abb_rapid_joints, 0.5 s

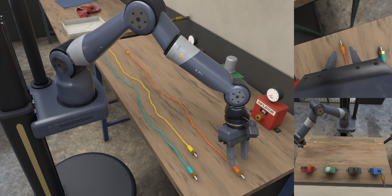R joints 50 60 57 -17 48 49, 437 -530 61, 1 -35 -94, -100 -1 0, 42. Torso joints 537. Base. Camera -47 -833 673, 36 70 -61, 90 -45 2
MoveAbsJ [50.3,60.0,56.9,-16.9,48.1,49.0], vmax, fine, tool0;
g_MoveTo 41.8;
Set_torso [536.5];
Set_base [0.0,0.0,0.0];

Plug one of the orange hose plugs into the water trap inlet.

MoveAbsJ [50.2,60.9,56.3,-17.2,48.0,49.8], vmax, fine, tool0;
g_MoveTo 38.8;
